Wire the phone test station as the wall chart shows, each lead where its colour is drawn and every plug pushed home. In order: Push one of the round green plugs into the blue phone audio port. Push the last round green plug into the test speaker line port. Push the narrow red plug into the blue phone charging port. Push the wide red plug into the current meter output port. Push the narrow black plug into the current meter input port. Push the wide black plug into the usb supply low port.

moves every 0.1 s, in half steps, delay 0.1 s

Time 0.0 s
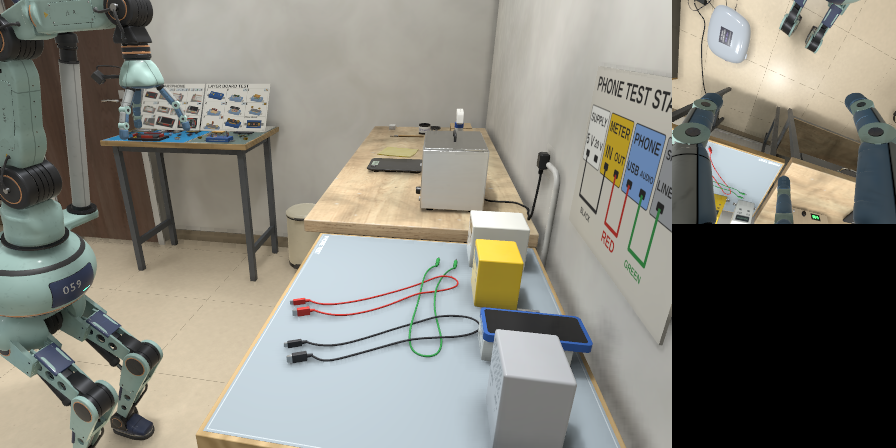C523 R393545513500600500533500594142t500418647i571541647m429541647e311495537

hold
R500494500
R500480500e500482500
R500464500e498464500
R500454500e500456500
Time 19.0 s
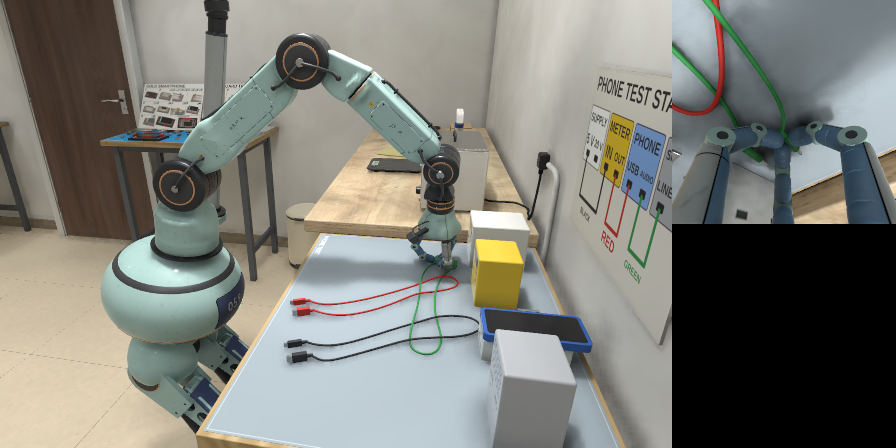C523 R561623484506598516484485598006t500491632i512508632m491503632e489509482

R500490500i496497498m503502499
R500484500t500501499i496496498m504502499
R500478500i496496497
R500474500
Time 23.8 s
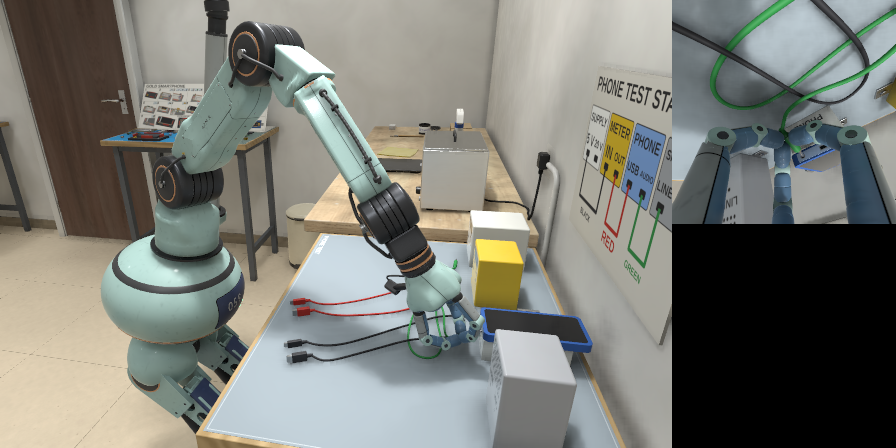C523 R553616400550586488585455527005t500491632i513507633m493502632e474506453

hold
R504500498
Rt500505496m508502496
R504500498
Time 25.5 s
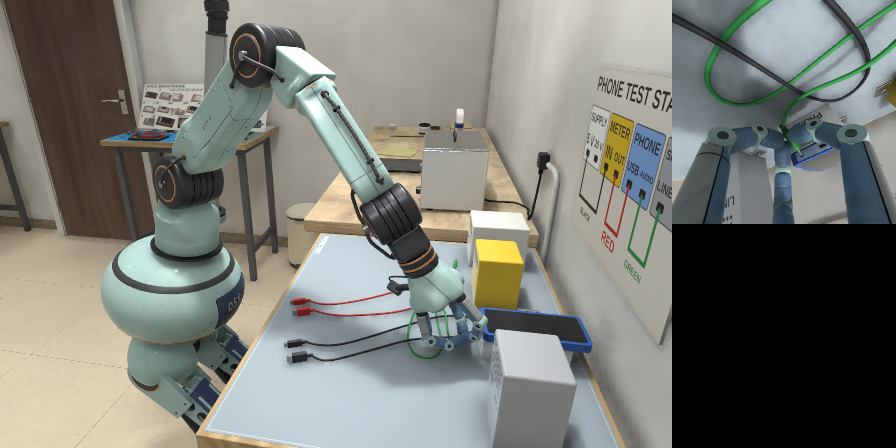C523 R554616400551585488584454528005t500491631i515506634m494502631e474506453

R500492498497496492500i489496492m506498495
R498492498497496492500t500505496i488495491m507497494
R498492498499496492500t500504498i492496495m506497496
R500492498499496492500t500505497i494497497m507496495
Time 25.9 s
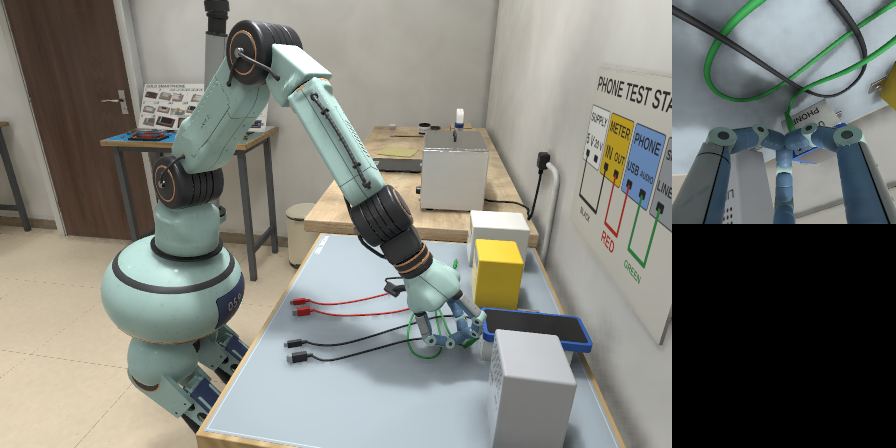C523 R554614400556582488580449531000t500492630i508504629m495503630e473505453

R500494498499496492500t500502502i499500503m502499502
R500496500t500503502i499500503m502499502
R500498500500500498500i498499502
Ri496498500
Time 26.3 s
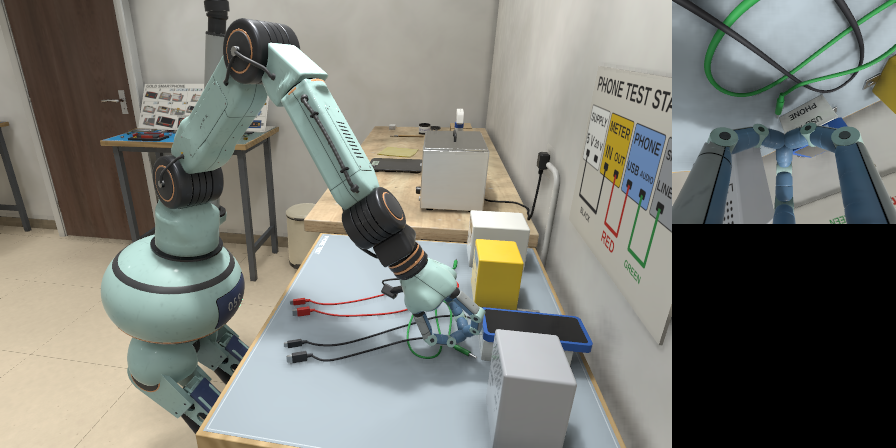C523 R554613399560579489577446533000t500492633i508504632m494504633e472505452

Rt500503498i498499499m503498498
R496500500t500503497i498499498m503497497
R486500505500504504500t500499498i501501498m499500498
R483500508503506508500t500492499i506504500m493504499
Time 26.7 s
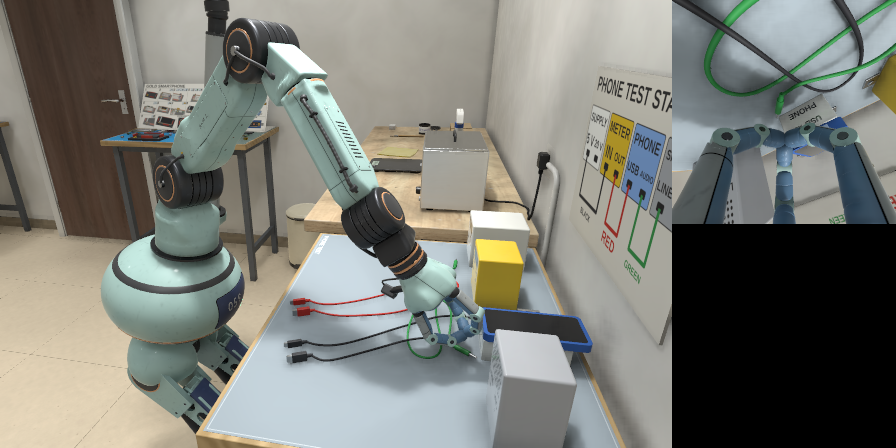C523 R553613399561579489577445533000t500493634i508504633m494504634e472504452

R491500507505510510500t500489499i508505500m490506499
R500502504505512514500t500490500m491505500
R502502504505514514500i505503500
R504500504505514514500t500498500i502501500
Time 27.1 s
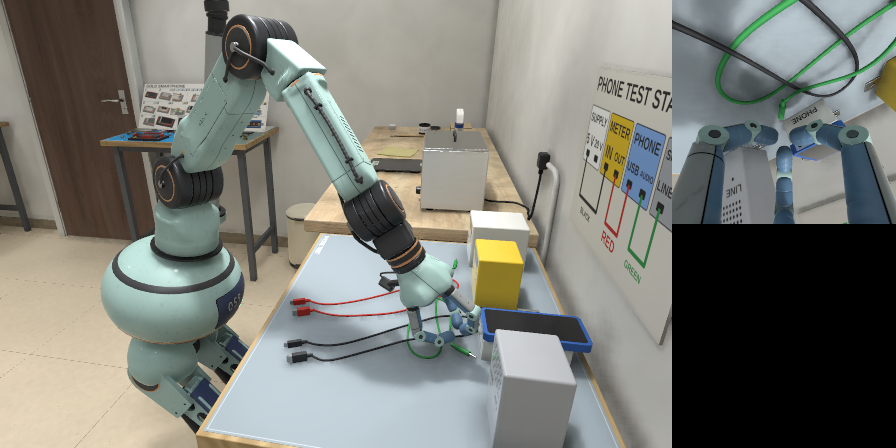C523 R551613401554583488583450526018t500483633i514508633m486509632e471503454

R505500506505514514500
R502500504503514514500
R502500504506514516500
R505500506506516518500
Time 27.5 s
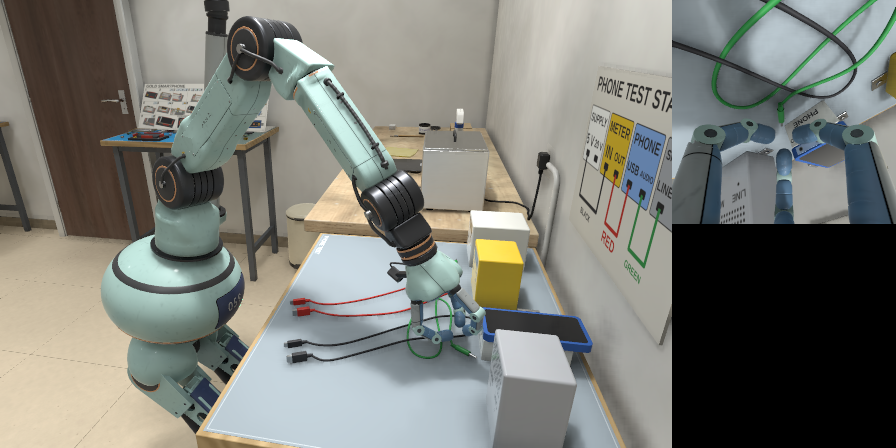C523 R552613402544589485590458516022t500481633i516509633m484510633e473504456

R507502505506520520500
R507504505508524521500
R507504507511528527500
R507504505509526527500
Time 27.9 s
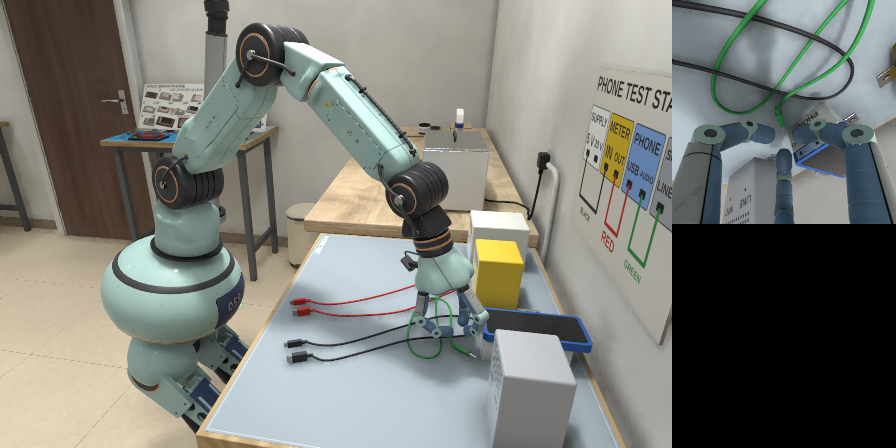C523 R552614403529595485596471500022t500481633i516509633m484510633e477507456

R504510504506518520500
R500514500503510510500
hold
R500502500500502500500
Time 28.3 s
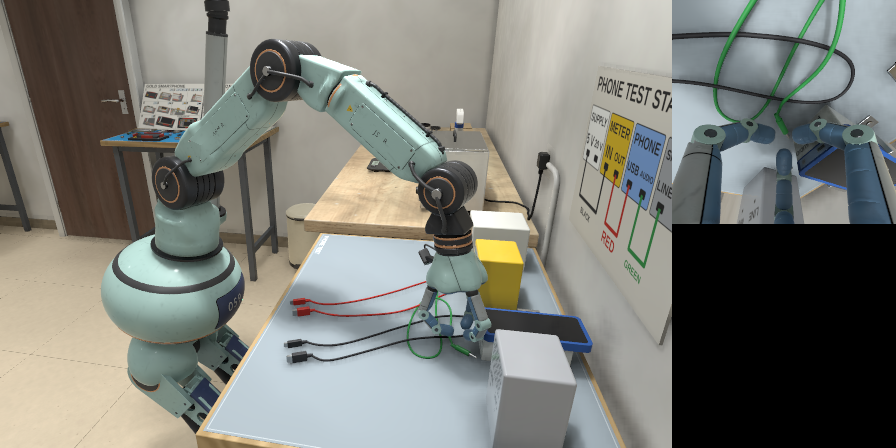C523 R553615403512598487598486486022t500481633i516509633m483510633e482513455

hold
hold
R498512496
R493524495500498500500
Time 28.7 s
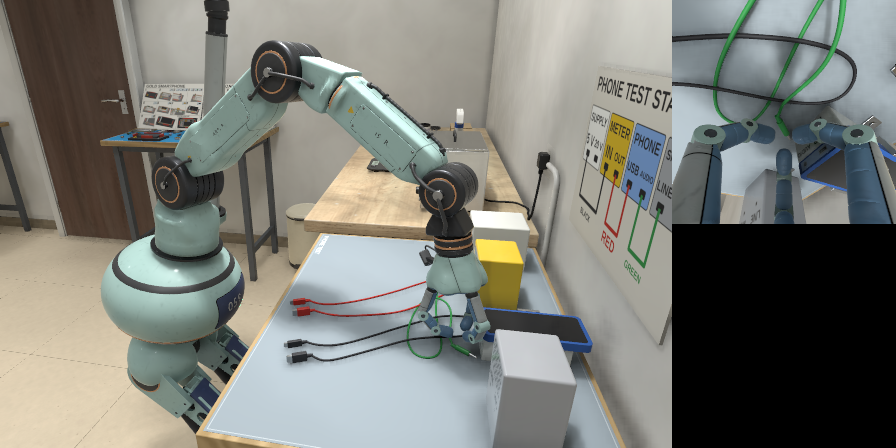C523 R553616403512598487598486485022t500481633i516509633m483510633e483513455

R496528496
R498526498
R500520500
R500512500
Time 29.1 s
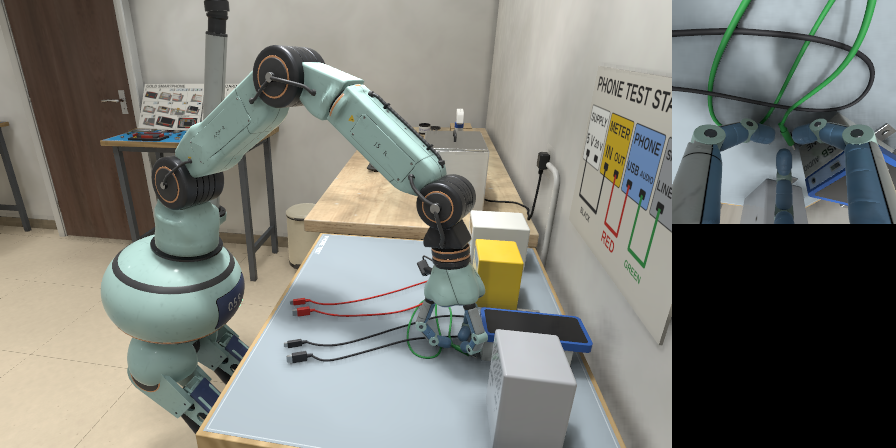C523 R552621403512598487598486485022t500481633i516509633m483510633e484515454

R500506500
hold
hold
R498502504502498500500t500504500i497498500m503498500
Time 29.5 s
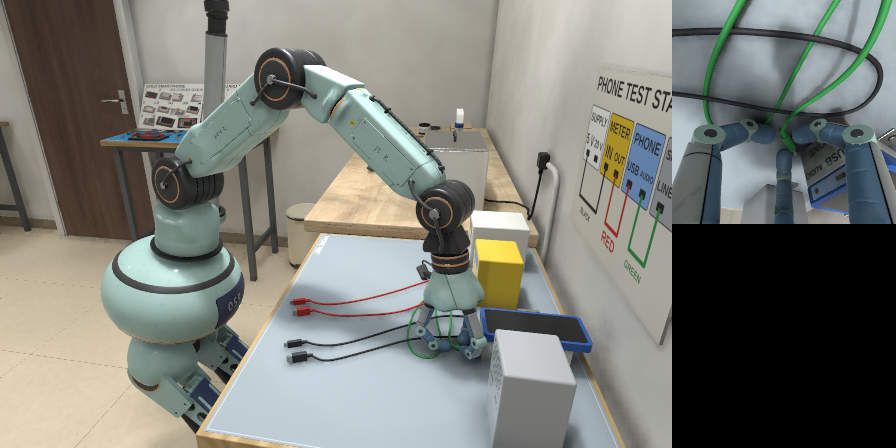C523 R552623403512598487598486485022t500481632i516509633m483510633e484516454

R495502509t500505500i496498500m504498500
R495504509t500505500i496498500m504498500
R497502506t500504501i496498500m504497500
R498502504t500503501i496497500m504497500
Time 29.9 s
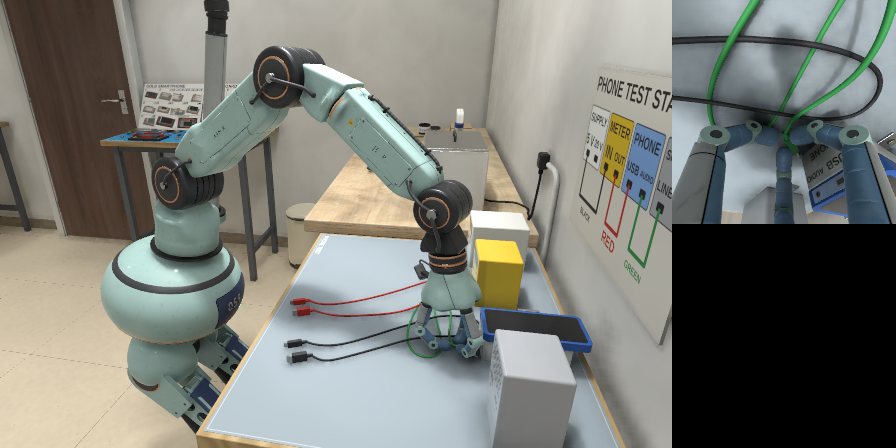C523 R551623404512599488598486486014t500486632i513508633m486508633e484515454

Rt500503501i496497500m505497500
Rt500504500i500500499m501500500
Rt500503500i500500499
Rt500502498i496497497m505499497
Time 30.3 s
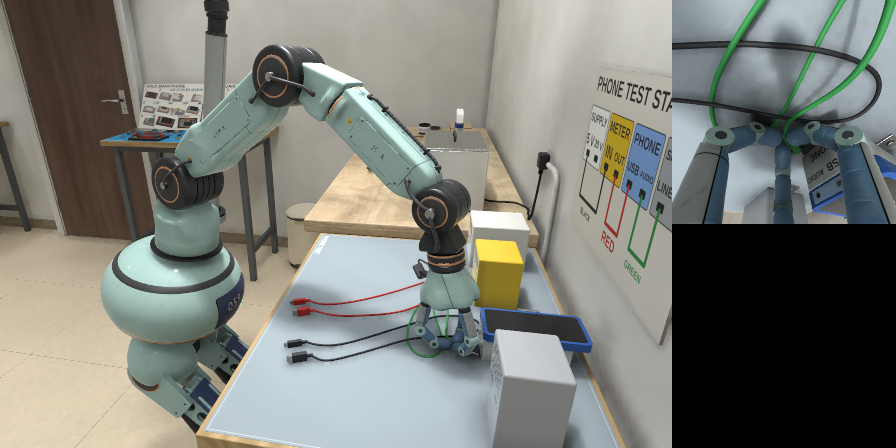C523 R550623404512599488598486486008t500489633i511506634m489505634e483514454

Rt500503497i492496496m508497495
Ri492495496
Rt500503498
hold
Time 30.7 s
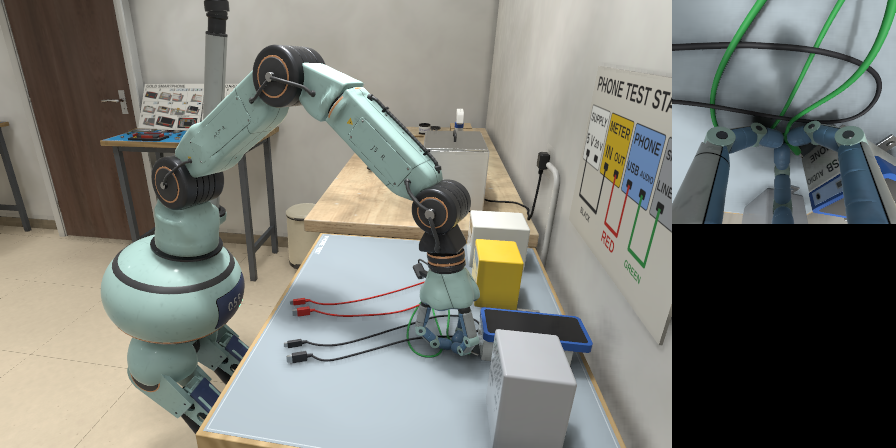C523 R551623404512599488598486486006t500490632i511506633m490503632e483514454

hold
R500496500
R500490500
R500484500
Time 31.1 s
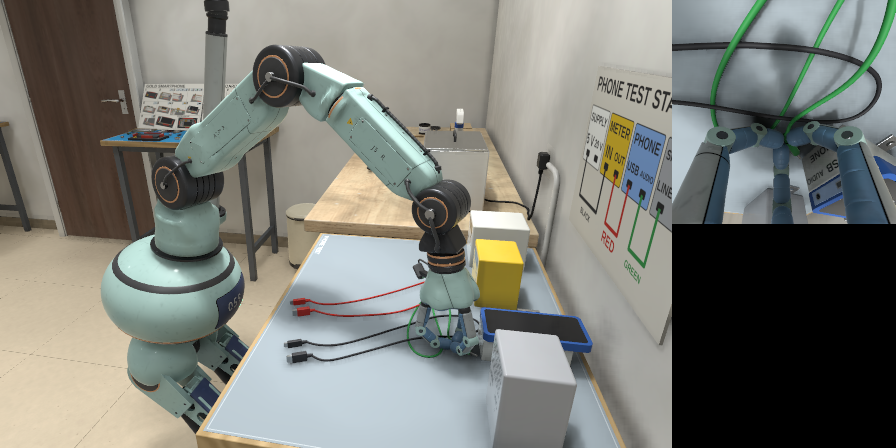C523 R551623404512599488598486486005t500491631i511506633m490502632e483514454

R500480500
R500476500
R500474500
R500478500500500502500
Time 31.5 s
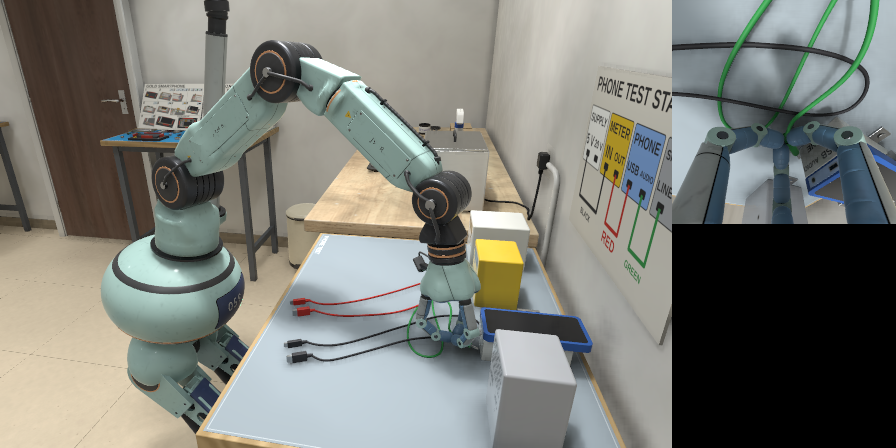C523 R551619404512598488598486486005t500491631i511506633m490502632e482512455

R500486500
hold
hold
hold
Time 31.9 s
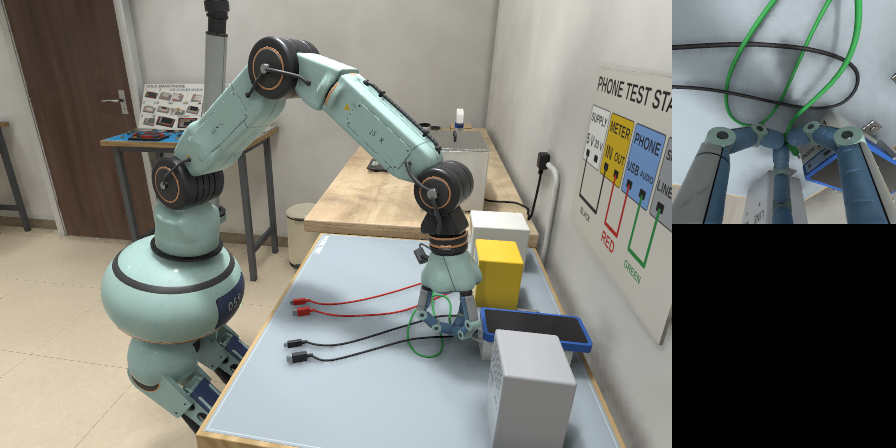C523 R550615404511599488598487486005t500491631i511506633m490502632e481511456

R496498498498492496500t500505497i490494493m509498495
R488496499497482494500t500506496i488493491m511497493
R480492500495472490500t500506496i487493491m511497493
R476490498493466489500t500506496m511498493
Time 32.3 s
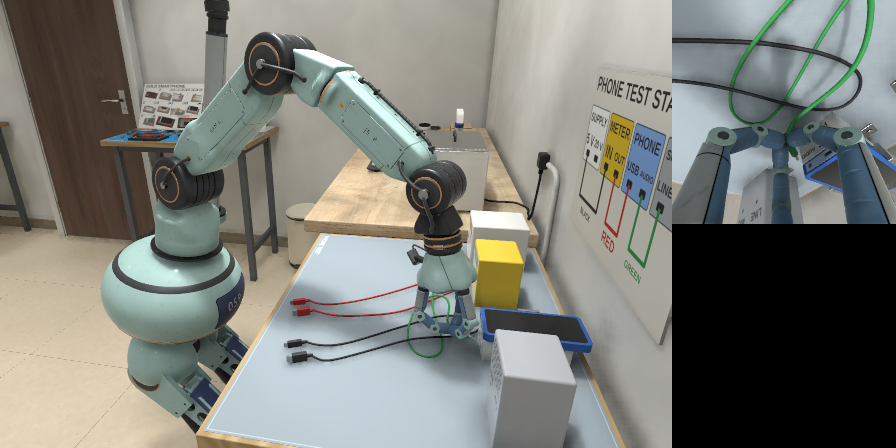C523 R549615404516598488599484495003t500492631i510506633m491501631e480510456

R474490499493464489500i488492491
R476492498495466490500
R476494498495466490500t500507496m512498493
R482494498495470490500
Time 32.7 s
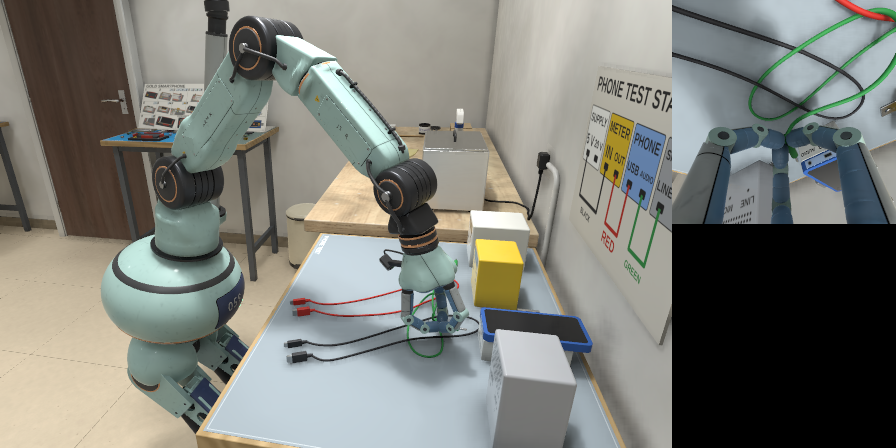C523 R544613404527596489594476522003t500492631i509506633m491501632e474503457

R492500497495474492500
R504506496497478492500i488492490
R515510492498486496500t500507495
R520512494
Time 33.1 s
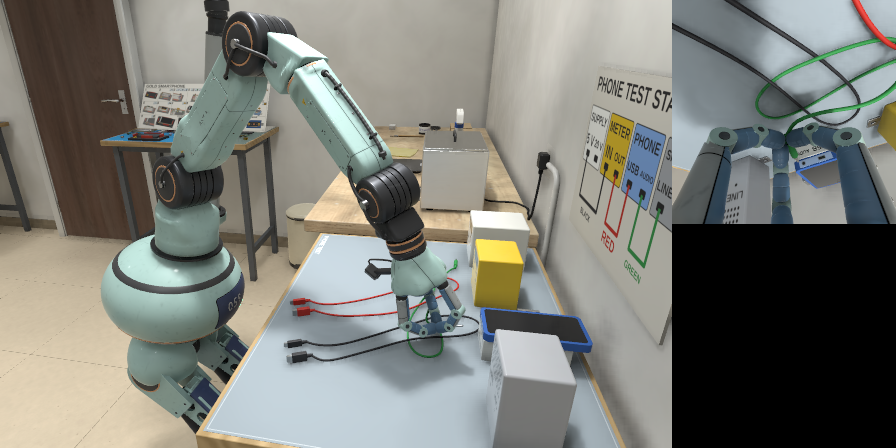C523 R543613403535593492587471540003t500492632i509507633m491501632e471502456

R514508499
R506502499
R500500500500500498500
hold
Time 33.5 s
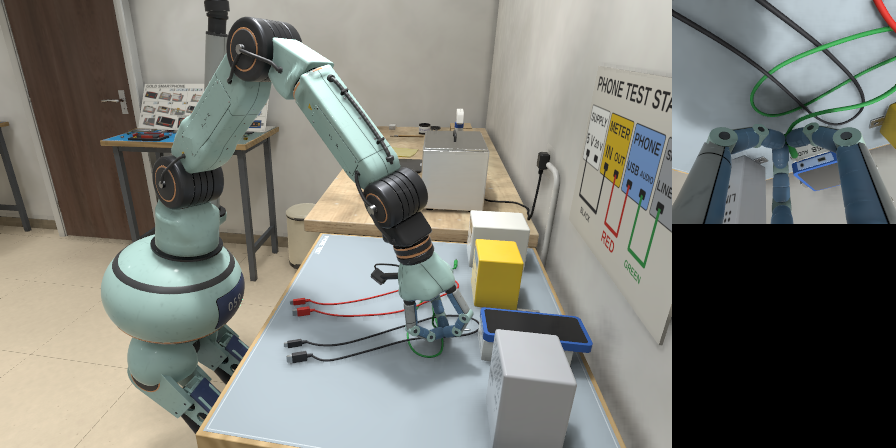C523 R546614403535593491587472541003t500492632i509507633m491501632e473504455

hold
R502500498
R504500498500496500500
R508500497498494500500
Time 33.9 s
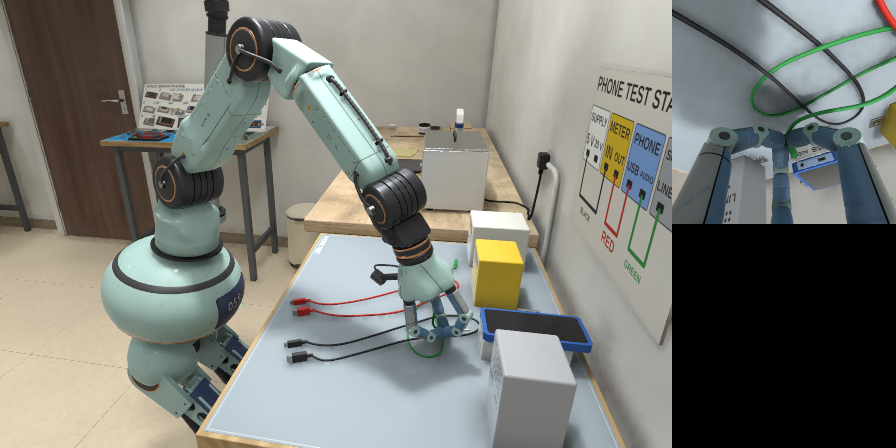C523 R546615403535593492586471541003t500492632i509507633m491501632e473504455

R510500497496494500500
R510502497498494498500
R510502497498494498500
R510500497498494500500
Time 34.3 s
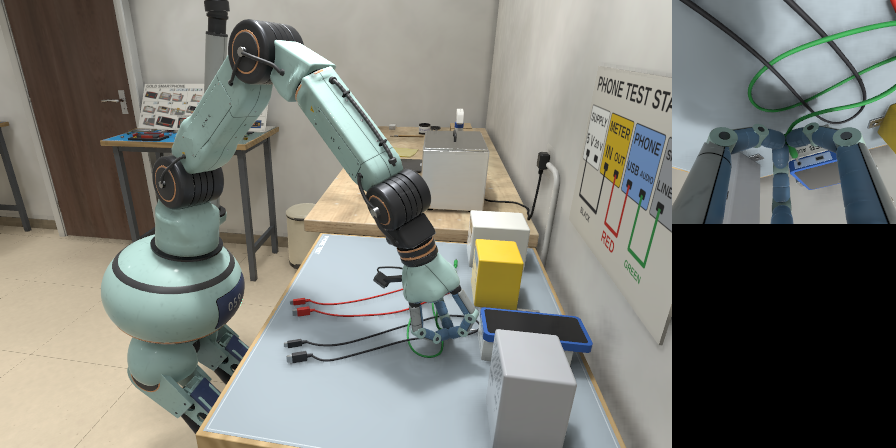C523 R548615402536593492584471546003t500492632i509507633m491501632e474505454

R508500497498496500500
R506500497498498498500
R504500500
R504500500
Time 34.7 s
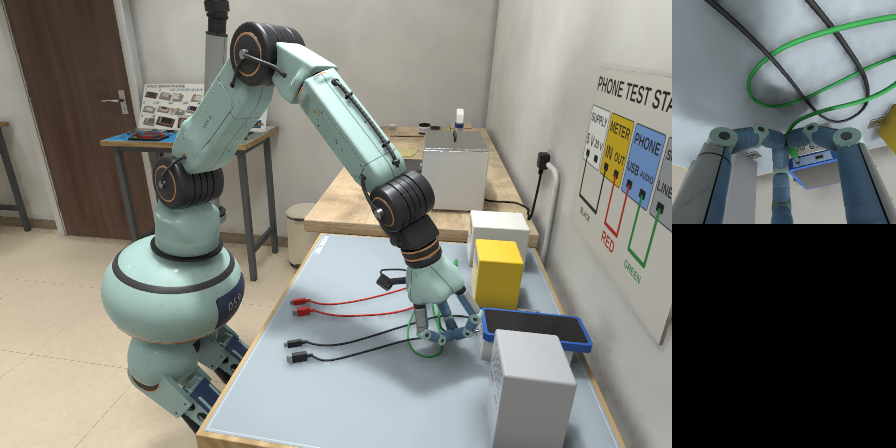C523 R550615401537593491583472549003t500492632i509507633m491501632e474506454

R504500498
R504502498
hold
R504500500
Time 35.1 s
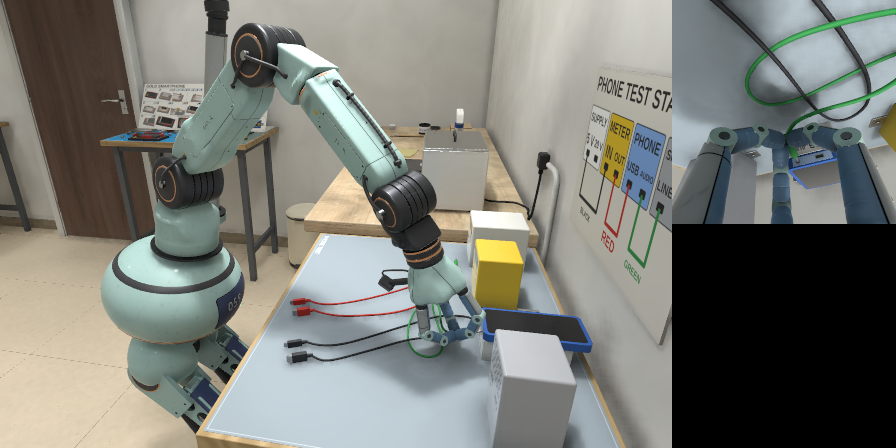C523 R550615401537592491583472549003t500492632i509507633m491501632e475506454

R504500500
hold
R504502500
hold
